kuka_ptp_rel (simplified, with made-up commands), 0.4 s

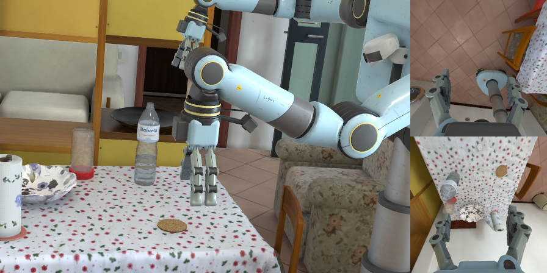R joints 3 82 83 90 -76 -8, 431 -622 424, 28 11 -95, -3 99 10, 104. L joints 53 0 62 0 -115 0, 615 242 377, 0 0 -100, 0 -100 0, 104. Torso joints 545. Camera 959 1350 838, -29 -91 -29, -96 27 10

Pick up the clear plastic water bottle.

R: PTP_REL {A1 3.56, A2 -9.05, A3 -18.62, A4 -1.77, A5 11.90, A6 -20.03}
L: PTP_REL {A1 -0.04, A2 0.08, A3 0.07, A4 0.09, A5 -0.02, A6 -0.02}
